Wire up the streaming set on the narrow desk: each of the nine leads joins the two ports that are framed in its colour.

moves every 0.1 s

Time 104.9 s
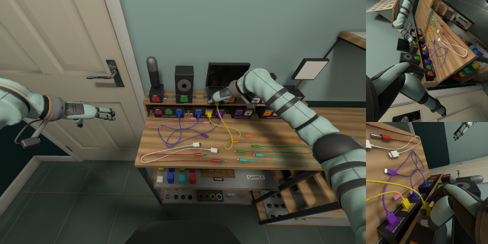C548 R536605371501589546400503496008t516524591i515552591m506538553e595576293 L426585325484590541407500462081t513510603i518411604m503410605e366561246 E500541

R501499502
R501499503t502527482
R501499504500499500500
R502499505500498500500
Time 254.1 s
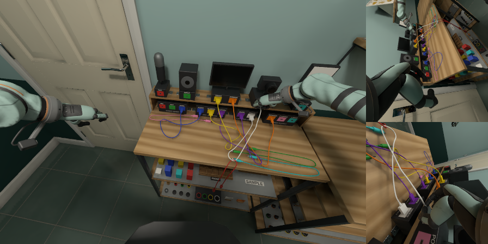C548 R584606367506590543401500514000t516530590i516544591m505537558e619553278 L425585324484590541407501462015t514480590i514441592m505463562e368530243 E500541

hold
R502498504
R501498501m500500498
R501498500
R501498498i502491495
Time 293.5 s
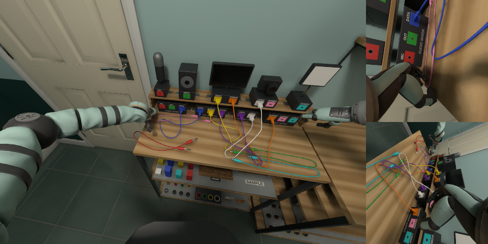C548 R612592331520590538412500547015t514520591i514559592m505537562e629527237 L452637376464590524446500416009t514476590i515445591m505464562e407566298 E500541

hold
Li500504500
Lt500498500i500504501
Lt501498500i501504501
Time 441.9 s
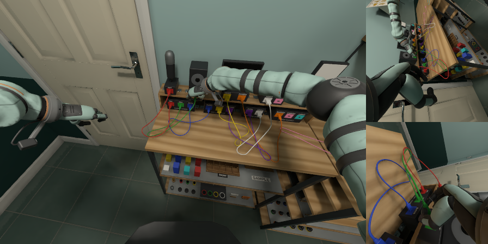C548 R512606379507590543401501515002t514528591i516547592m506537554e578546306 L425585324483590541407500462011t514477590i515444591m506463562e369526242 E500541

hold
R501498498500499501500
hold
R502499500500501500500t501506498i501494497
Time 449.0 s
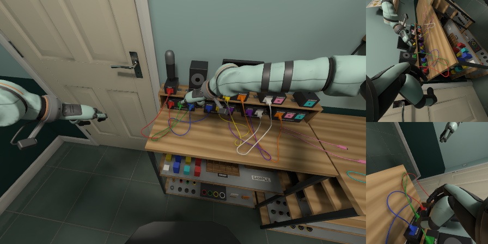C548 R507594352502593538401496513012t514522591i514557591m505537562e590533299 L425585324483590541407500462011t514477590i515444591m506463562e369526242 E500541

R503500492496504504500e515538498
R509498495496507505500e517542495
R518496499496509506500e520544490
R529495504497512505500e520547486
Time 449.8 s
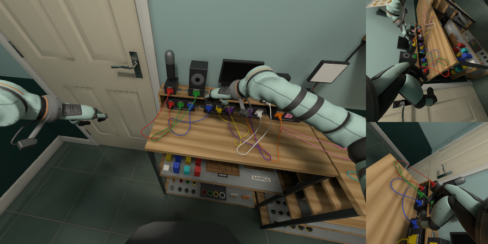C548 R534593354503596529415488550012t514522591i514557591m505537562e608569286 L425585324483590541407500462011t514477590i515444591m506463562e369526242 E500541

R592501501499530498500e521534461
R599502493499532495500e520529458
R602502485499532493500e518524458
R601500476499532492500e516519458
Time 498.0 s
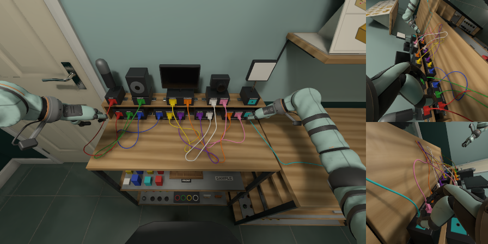C548 R582619360496590543401501490010t515523590i514556592m505536562e607590275 L425585324483590541407500462011t514477590i515444591m506463562e369526242 E500541

R532478465500512501500
R542485467500518501500e527500458
R547491470500523501500e522500457
R548494472500525500500e519498458
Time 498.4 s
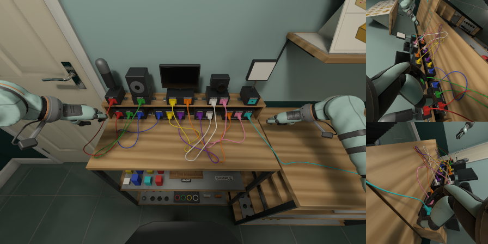C548 R599613346507590543401500516010t515523590i514556592m505536562e619589256 L425585325483590541407500462011t514477590i515444591m506463562e368526243 E500541

R548494472500525500500e516496459
R548496472500525500500e512497461
R548496472500524500500e509497464
R548497472500524499500e506497466
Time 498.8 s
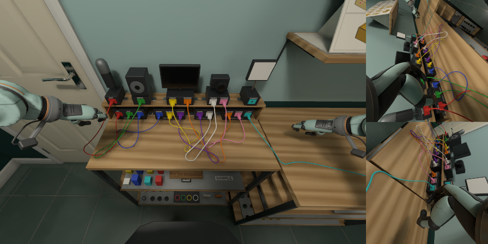C548 R618611336520590539412499547010t515523590i514556592m505536562e625588238 L425585325483590541407500462011t514477590i515444591m506463562e368526243 E500541

R548499473500525499500
R549499473500525500500
R548499472500525500500
R548500472499526499500
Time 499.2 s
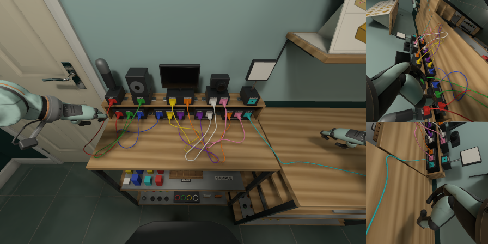C548 R643611323534590527439499579010t514523590i514556592m505536562e626586225 L425585325483590541407500462011t514477590i515444591m506463562e368526243 E500541

R549501473499525499500e498501483
R549502473500525499500
R548503473500525499500
R547504474500525499500
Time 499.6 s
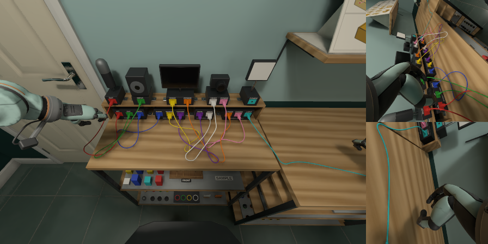C548 R662612312541590514468499595010t514523590i514556592m505536562e626586219 L425585325483590541407500462011t514477590i515444591m506463562e368526243 E500541

R545506475500524500500
R540510478500520500500
R533514481500515499500
R522519487499509499500
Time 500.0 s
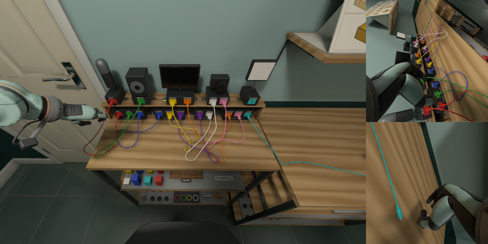C548 R683616301544590500502499600010t514523590i514556592m505536562e625586218 L425585325483590541407500462011t514477590i515444591m506463562e368526243 E500541

R512522493
R504520497
R500514498
R499507499
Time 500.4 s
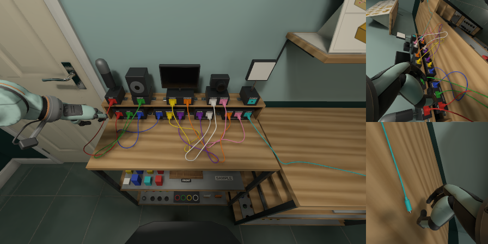C548 R686625299544590498505500600010t514523590i514556592m505536562e624590219 L425585325483590541407500462011t514477590i515444591m506463562e368526243 E500541

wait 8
R499498499
hold
R499498499
hold
hold
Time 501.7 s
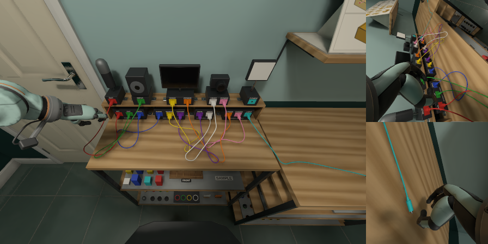C548 R686626299544590498505500600010t514523590i514556592m505536562e624590219 L425585325483590541407500462011t514477590i515444591m506463562e368526243 E500541

R498502499501505500500e496507502
R496507500501510500500
R494510501500513500500
R494512500500514500500
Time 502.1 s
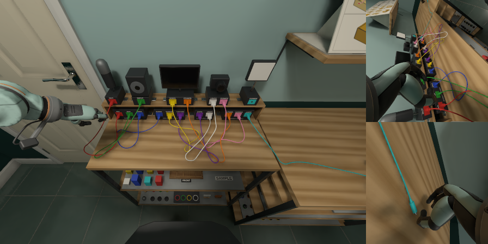C548 R685628299543590494514499599010t514523590i514556592m505536562e622594220 L425585325483590541407500462011t514477590i515444591m506463562e368526244 E500541

R495514500500511500500
R496515500500507500500
R498513499
R499510499500501500500
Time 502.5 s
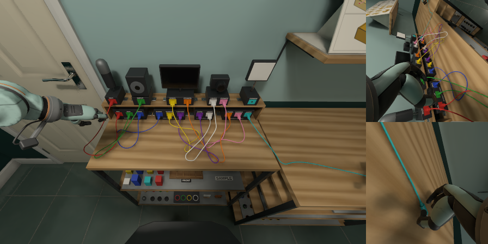C548 R683636299542590488529500596010t514523590i514556592m505536562e619598222 L425585325483590541407500462011t514477590i515444591m506463562e368526243 E500541

R499505499
hold
Ri500501500
Rt500502500i500497500
Rt500505500i500495500
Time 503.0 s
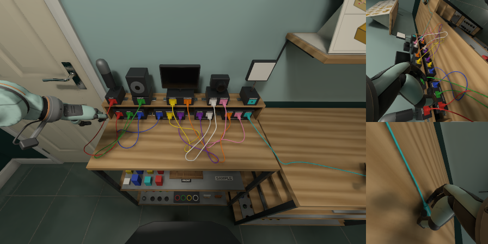C548 R683637299542590488529499596009t514524590i514555591m505536562e619599222 L425585325483590541407500462011t514477590i515444591m506463562e369526244 E500541

hold
Ri500495500
Ri500495500
hold
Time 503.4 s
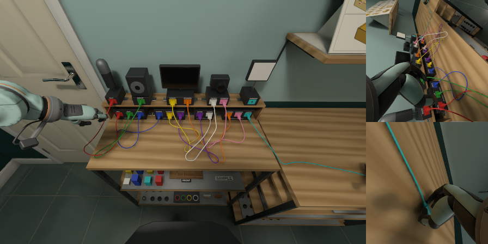C548 R683637299542590488529499596003t514528590i515551591m505536562e619598222 L425585325483590541407500462011t514477590i515444591m506463562e369526243 E500541

Rt500501500i500495500
Rt500499499i500499499
Rt501501498i501497498m500500499
Rt501504497i501496497m501500497
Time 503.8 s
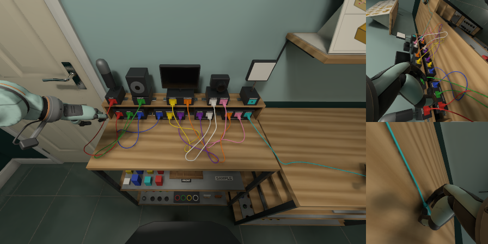C548 R683637299542590488529500596003t515527590i516549590m505536561e619598222 L425585325483590541407500462011t514477590i515444591m506463562e369526243 E500541

Rt501505498
Ri500496499m500500497
Rt500502500i500498500m500500497
Rt500501500
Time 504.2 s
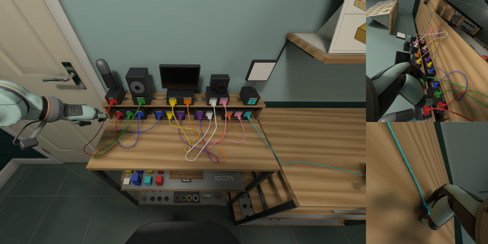C548 R683637299542590488529500596002t515528590i515549591m505536557e619598222 L425585325483590541407500462011t514477590i515444591m506463562e369526243 E500541

Rm500500498
R500498499i500498500m500501499
R500490499t500502500
R499479500
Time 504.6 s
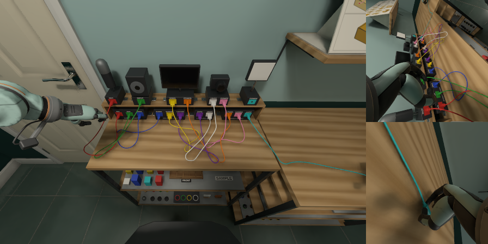C548 R683635299542590488529500596003t515527590i515549591m505537556e619598221 L425585325483590541407500462011t514477590i515444591m506463562e368526243 E500541

R494468503500498500500
R488460505500495500500
R479453509500487500500t500504499i500496499
R472450513500479500500i501496498m500500499
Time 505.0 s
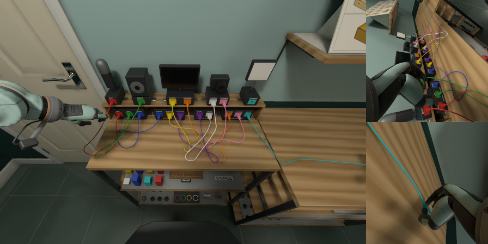C548 R676617303544590493515500599002t515528590i515548592m505537556e623592219 L425585325483590541407500462011t514477590i515444591m506463562e368526243 E500541

R468450516500475500500t501505498i501495498e512479498
R465452518500474501500m500500498
R459459521500473501500t501506497i501494497
R453468524500473500500m500501498
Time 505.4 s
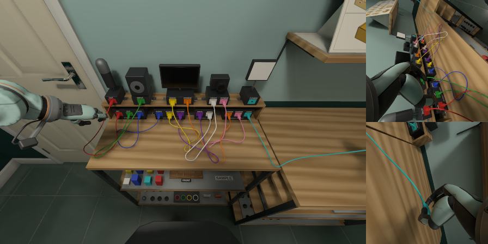C548 R660599312543590510477500597002t515528590i515548592m505537554e628582219 L425585325483590541407500462011t514477590i515444591m506463562e368526243 E500541

R449480527501474500500
R447490528501474501500e502498520
R446496528500474501500e501501524
R446498529500473501500e500500527
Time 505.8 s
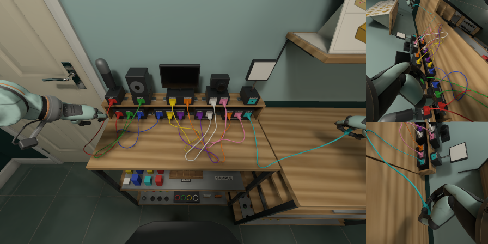C548 R636595324536590525442501581002t515528590i515548592m505538553e629580227 L425585325483590540407500462011t514477590i515444591m506463562e368526243 E500541

R446499529500474501500e499500531
R445499529501474501500e497501535
R446501529501473501500e494504538
R447503530500473501500e490506542
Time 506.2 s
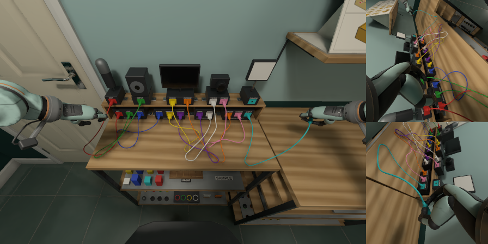C548 R616596336526590536418501557002t515528590i515548592m505538553e628580241 L425585325483590541407500462011t514477590i515444591m506463562e368526243 E500541

R447508529500474501500
R447512529500474501500
R450514527501475501500
R453515526501477501500
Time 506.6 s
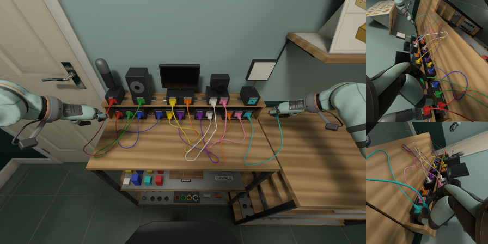C548 R590602350508590543402500518002t515528590i515548592m505538553e621584259 L425585325483590540407500462011t514477590i515444591m506463562e369526243 E500541

R460514525501480501500
R469510524500485501500
R481505523500492500500
R492501522
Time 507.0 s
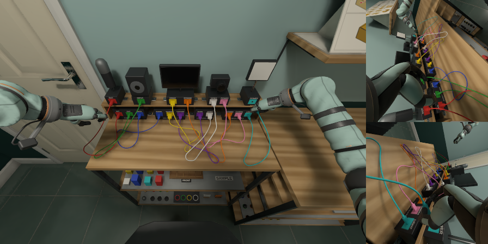C548 R579607361499590543400500499002t515528590i515548592m505538553e611585274 L425585324483590540407500462011t514477590i515444591m506463562e369526242 E500541

R498499516
R500498510
R500498505t500505498
Rt500503499i501496498
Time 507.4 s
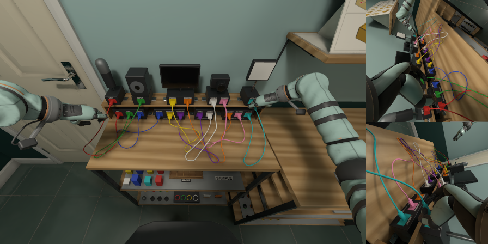C548 R578607365500590543400500499002t515528590i515548592m505538553e607584279 L425585324483590541407500462011t514477590i515444591m506463562e369526242 E500541

Rt500502499i501497498m500499501
Rm500499502
hold
Rm500500502
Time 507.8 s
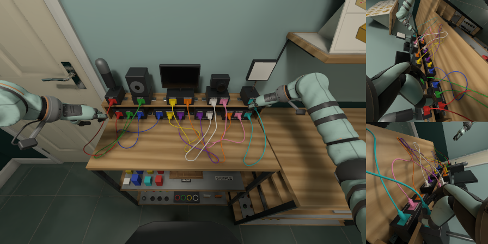C548 R578607365500590543400500499002t515527590i516548591m505537555e607584279 L425585324483590541407500462011t514477590i515444591m506463562e369526242 E500541

hold
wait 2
R501498500498502500500t500504498
R501497502497503500500t500506497i500494497m500500499
R500497504497502500500t501507497i501494497
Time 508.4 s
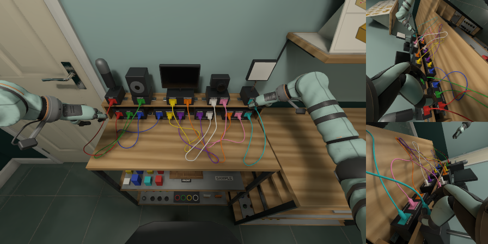C548 R579606366501591541400500502002t515528590i516548591m505537555e607583280 L425585324483590541407500462011t514477590i515444591m506463562e369526243 E500541

R499497504498501500500m500500498
R500497504
R500498503
R500499503
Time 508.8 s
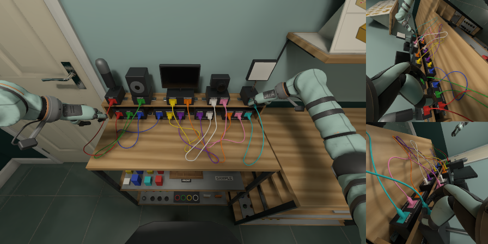C548 R579606368501592539400500503002t515528590i516548591m505537554e605581282 L425585324483590541407500462011t514477590i515444591m506463562e369526242 E500541

R500498503
hold
R500499500t500507497i501493496m500501499
Rt500509496i501491495
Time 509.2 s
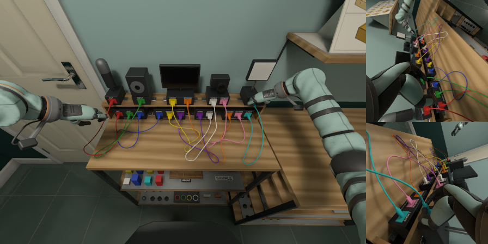C548 R579606369501592540400500502002t515528590i516548591m505538553e604581284 L425585325483590541407500462011t514477590i515444591m506463562e369526243 E500541

Rt500510495i501490494
Rt501511495i502489494
Rt502513494i503488493
Rt502514493i503486491
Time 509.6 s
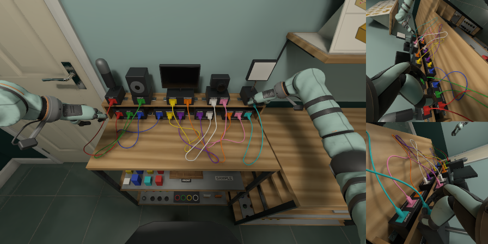C548 R579606369501592540400500502002t515528590i515548592m505538553e604581284 L425585325483590541407500462011t514477590i515444591m506463562e369526243 E500541

hold
Rt502516491i504484489
R501499501500499500500t502519489i504482487
R501498502500497500500
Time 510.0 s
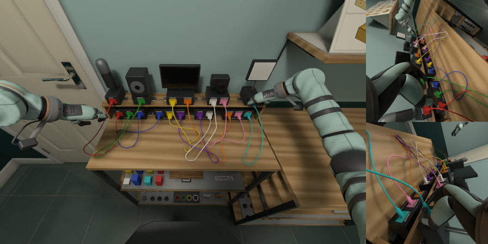C548 R579606369501592540400500502002t515528590i515548591m505538553e604581284 L425585325483590541407500462011t514477590i515444591m506463562e369526243 E500541

R500498503500496500500
R500499504500496500500t502519488
R501499504500496500500
R501499504500496500500
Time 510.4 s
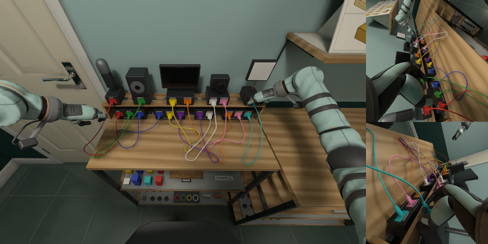C548 R579606371498592539400500495002t516529590i516548591m505538553e602579287 L425585325483590541407500462011t514477590i515444591m506463562e369526243 E500541

R500498504500496500500
R500498504500496500500
R500498505
R500498505
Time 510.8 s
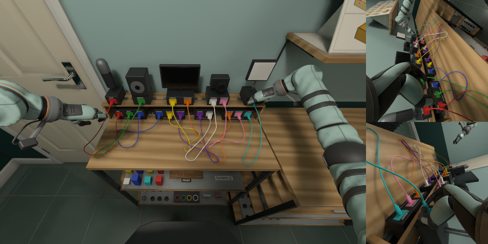C548 R579606372496592539400500490001t517529590i516548591m505538553e600578289 L425585325483590541407500462011t514477590i515444591m506463562e369526243 E500541

hold
hold
hold
R501498504
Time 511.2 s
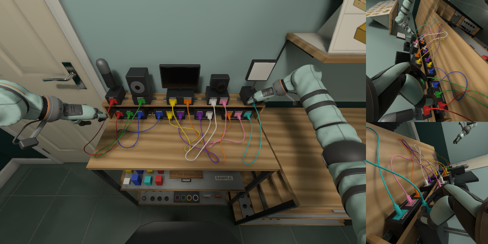C548 R579606372496592539400500490001t518529590i516548591m505538553e600578290 L425585325483590541407500462011t514477590i515444591m506463562e369526244 E500541

hold
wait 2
R500498501
R500498498
R500498496
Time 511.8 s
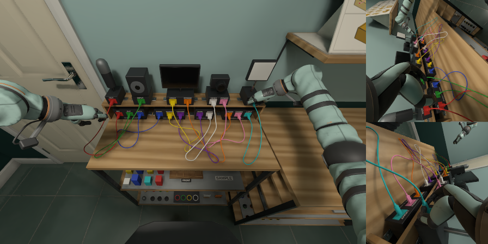C548 R579606372496592539400500490001t518529590i516548592m505538553e600578289 L425585325483590540407500462011t514477590i515444591m506463562e369526243 E500541

R500498496t499514492i503485491
R500498496t500505497i501494497
Rt501499500i500501500
Rt501498500
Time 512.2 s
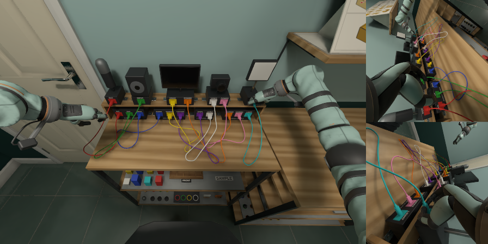C548 R579606370496592539400500491001t517529590i515548592m505538553e602578287 L425585324483590540407500462011t514477590i515444591m506463562e369526242 E500541

Rt501498500i500502500
Rt501498500i500502500
Rt500495500i499506499m500499501
Rt498495500i499506499m500499504
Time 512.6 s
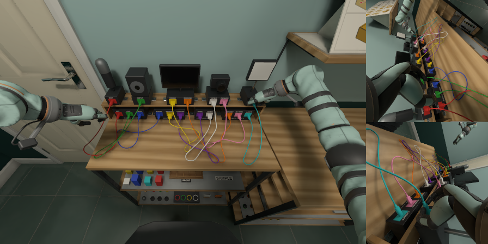C548 R579606370496592539400500490008t518525590i515553592m505538553e602579287 L425585324483590541407500462011t514477590i515444591m506463562e369526242 E500541

Rt497497500m500500505
Ri500502500m500500505
R500498497m500500505
R500497488m500499504
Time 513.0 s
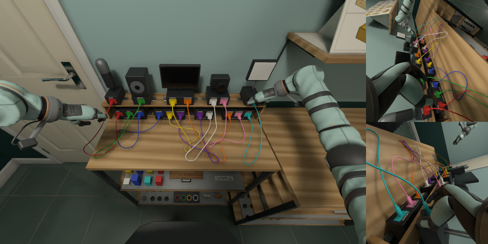C548 R579606369496592539400500490011t515523590i515556591m505537559e602579287 L425585324483590541407500462011t514477590i515444591m506463562e369526242 E500541

R500495476t499500500m500499504
R501493463
R500491453t499497500i499503500e526512463
R499485446500504501500e529508456
